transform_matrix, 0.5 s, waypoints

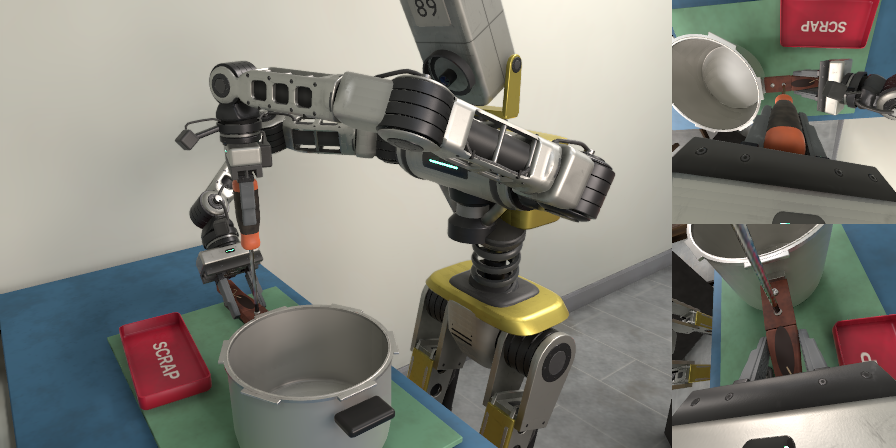R 458 -127 122, -2 70 -71, 100 3 -1, 40. L 457 -85 316, 0 0 -100, -27 -96 0, 35. Base. Camera 766 728 611, -47 -81 -35, -86 52 -3
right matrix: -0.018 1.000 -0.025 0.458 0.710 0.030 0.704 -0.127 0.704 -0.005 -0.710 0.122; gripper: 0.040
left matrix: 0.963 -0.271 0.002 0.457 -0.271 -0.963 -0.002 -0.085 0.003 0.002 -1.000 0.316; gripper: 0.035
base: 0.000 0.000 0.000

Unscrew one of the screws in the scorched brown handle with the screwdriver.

right matrix: -0.018 1.000 -0.025 0.458 0.707 0.030 0.707 -0.127 0.707 -0.005 -0.707 0.124; gripper: 0.030
left matrix: 0.628 0.778 0.001 0.457 0.778 -0.628 0.003 -0.086 0.003 -0.001 -1.000 0.313; gripper: 0.025
